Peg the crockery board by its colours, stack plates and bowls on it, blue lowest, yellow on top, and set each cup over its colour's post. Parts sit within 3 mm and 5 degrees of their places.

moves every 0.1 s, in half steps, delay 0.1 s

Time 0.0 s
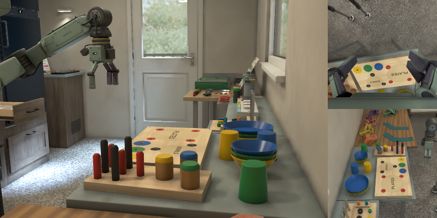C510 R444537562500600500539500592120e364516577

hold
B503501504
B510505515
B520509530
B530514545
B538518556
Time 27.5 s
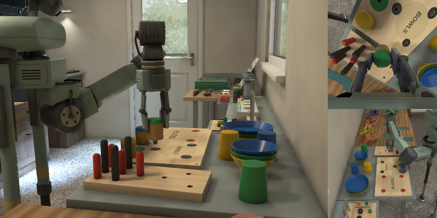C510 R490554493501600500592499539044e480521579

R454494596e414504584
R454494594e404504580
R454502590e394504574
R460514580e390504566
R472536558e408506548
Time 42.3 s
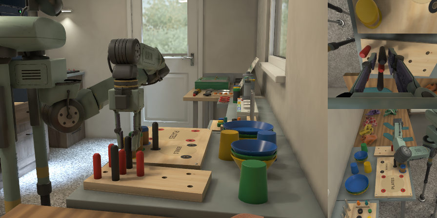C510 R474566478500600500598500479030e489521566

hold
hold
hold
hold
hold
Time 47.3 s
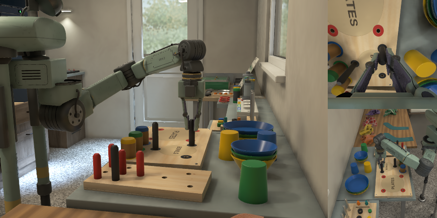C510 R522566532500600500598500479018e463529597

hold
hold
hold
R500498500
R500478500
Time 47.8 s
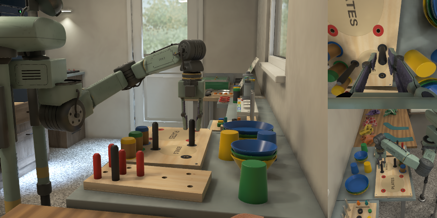C510 R522566532500600500598500479030e463529596

R498450498
R490434486e502462484
R478432468e504456478
R462450444e506458476
R446474422
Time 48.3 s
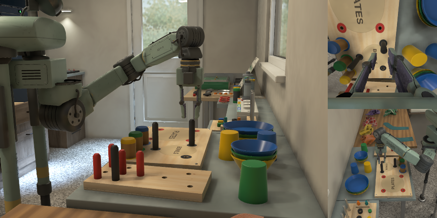C510 R519553527500600500598500479030e464520592

R436492412
R434498410e518470470
R432500408e518466464
R434500406e532476458
R434500408e550496452
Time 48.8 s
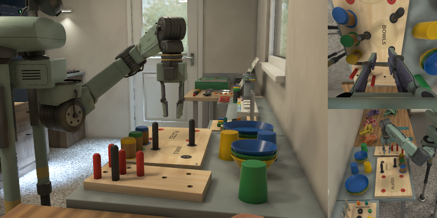C510 R502551504500600501598500479030e470512583

R436500410e556500444
R434500408e558500434
R434500408e556496426
R434500408e558500416
R434500408e560506404
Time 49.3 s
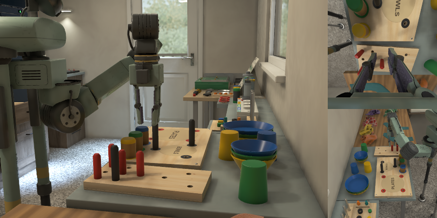C510 R484550479500600501598500479030e485511564

R436500410e548500402
R440500416e542504402
R452504432e532506418
R468510454e518504446
R484516478e506502478
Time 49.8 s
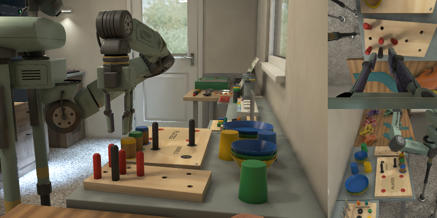C510 R469551458500600501598500478030e495511541

R496520492
R500516498
hold
hold
hold
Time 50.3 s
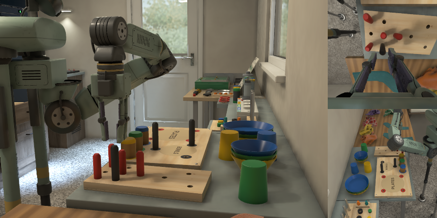C510 R468554457500600500598500479030e495512540

R500524502
R500548502
R502556502
R500548500498500500500
R500530500
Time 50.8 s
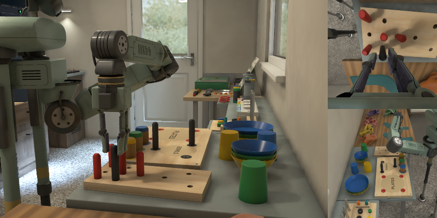C510 R468565457500600500598500479030e497517541

R500510500
Re496494504
R500500502500500500479
hold
hold
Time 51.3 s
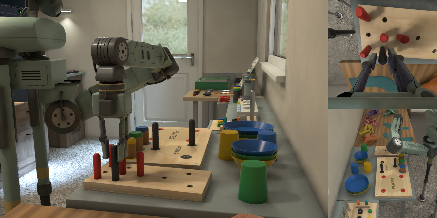C510 R468566457500600500598500479025e497517542

hold
hold
hold
hold
hold
R500476500
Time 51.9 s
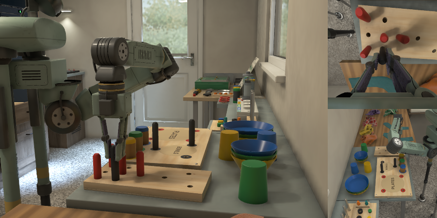C510 R468566457500600500598500479018e497517542

R502450500
R504424502
R510410508e482466502
R524412524
R542424542
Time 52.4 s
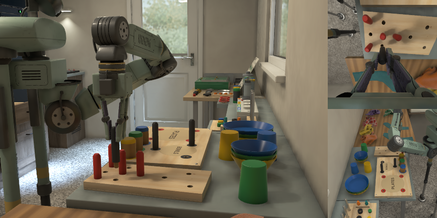C510 R469549458500600499598500478018e494511543

R560456558
R574480566
R578498570e494534562
R578504572e478518570
R576508574e470508570
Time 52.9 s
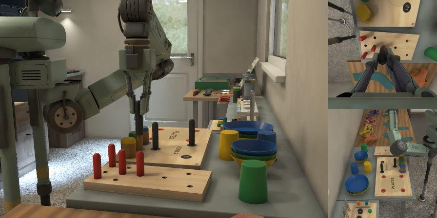C510 R487540474499600499598500478018e491517559

R576506574e462498566
R576506572e462496558
R576508570e470506548
R574524568e468504546
R564542558e474510540
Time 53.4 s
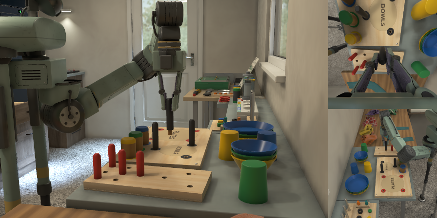C510 R507542493499600499598501479018e482518574

R544558542
R524568522
R510558508
R502534502
R498514500
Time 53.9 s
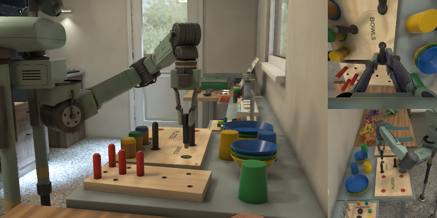C510 R515557501500600500598500478018e481526580

hold
hold
hold
R498512498e498496500
R498524496e490488504
R498530498e488486506
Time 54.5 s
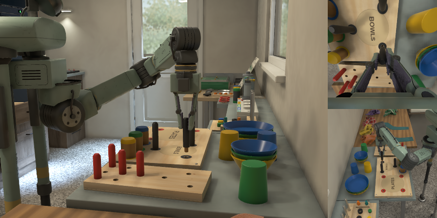C510 R515560501500600500598500479018e480525581

R500528500e490490506
R500530500e494500506
R500534500
R500528500
hold
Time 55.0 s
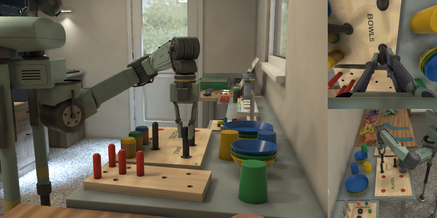C510 R515566501500600500598499479018e479525582

hold
R500504500
R500498500
R500496500
hold
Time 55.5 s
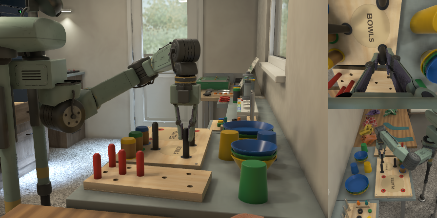C510 R515566501500600500598500479018e479525582

hold
R500500500
hold
hold
hold
R500500500500500500512
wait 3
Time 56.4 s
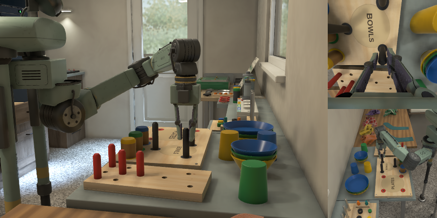C510 R515566501500600500598500479030e479525582

hold
hold
R500490500
R498468500
R494446498
R484434494e492464488
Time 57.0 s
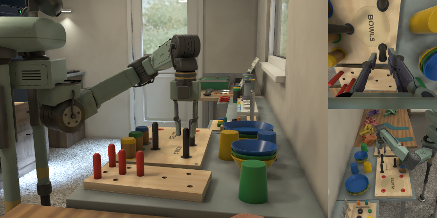C510 R514560501500600499598500479030e479523581

R470436488e488460488
R448452482e488464488
R430476474e490476494
R414496468e490480496
R406510466e492482496
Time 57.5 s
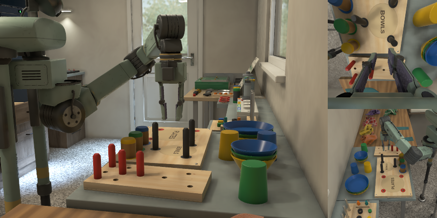C510 R499550495501600500598499478030e476514579

R406516466
R404518466e516504484
R406518466e524508476
R408516466e524500470
R410514466e532502462
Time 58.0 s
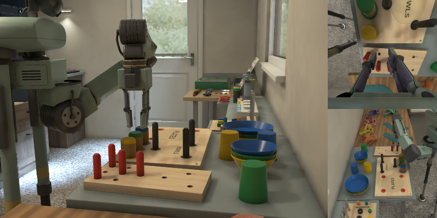C510 R475554486501600500598499479030e479513574

R422516472e534506460
R446518480e534516464
R470520488e532526474
R486522494e522524486
R496520498
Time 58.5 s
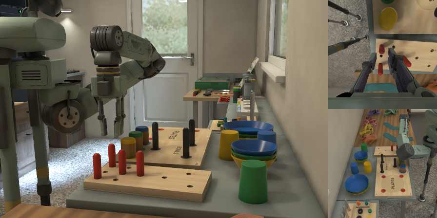C510 R462559482500600500598500479030e486516567

hold
hold
R500500500
hold
R500510502
R500534502
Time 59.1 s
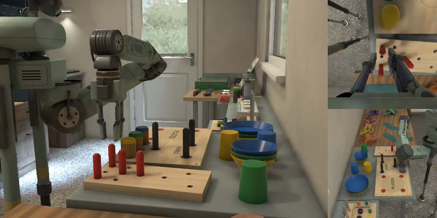C510 R462560482500600500598500479030e487518567

R500552502502498500500
R500554502
R500544500500500500500
R500524500
hold
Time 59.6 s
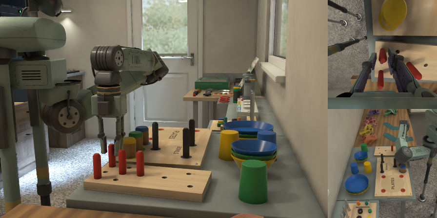C510 R462572482500600501598500479030e489522567

hold
R500498500500500500480
hold
R500500500
hold
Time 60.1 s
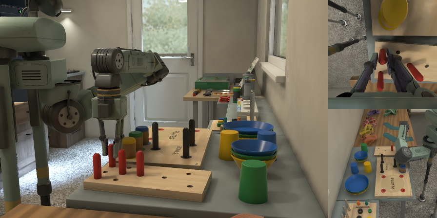C510 R462572482500600500598500479019e489522567

hold
hold
hold
hold
R500474500e492486502
R502444502e488476502
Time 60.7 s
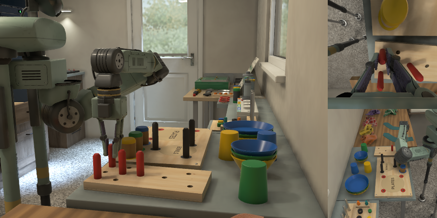C510 R462570482500600500598500479018e488521568

R504416514e482476510
R508406530e478484520
R518420556e472504542
R526442582e464526566
R530470602e432528594
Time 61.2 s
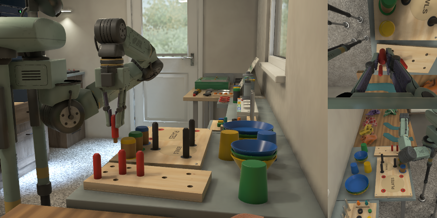C510 R465550493500600499598500479018e481520577

R532490610e398516608
R532500612e376508604
R532500612e370506588
R532500610e368506572
R532500612e368502556
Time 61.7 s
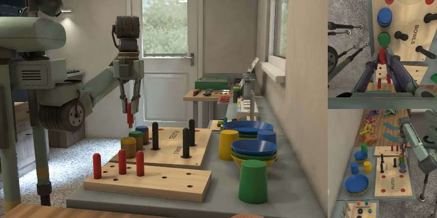C510 R474549522499600500598500479018e451524601

R532502610e372496538
R532500610e380490524
R534500612e386480510
R534500610e402476500
R534502612e422478494
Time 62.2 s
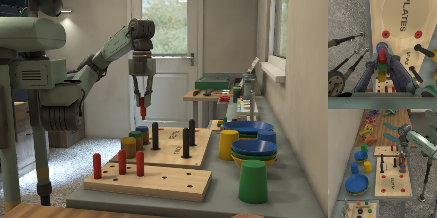C510 R482549551499600499598501479018e420521607

R532500612e444490496
R532500612e466502500
R534504610e472494496
R534516608e482498498
R530530598e492516506
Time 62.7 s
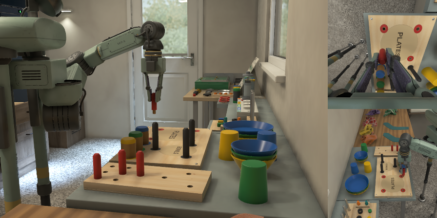C510 R491550580499600499598500479018e411520606

R520556570e496536514
R512572540e488526508
R506560516e484504500
R502534504e488492496
R500514500e492494498
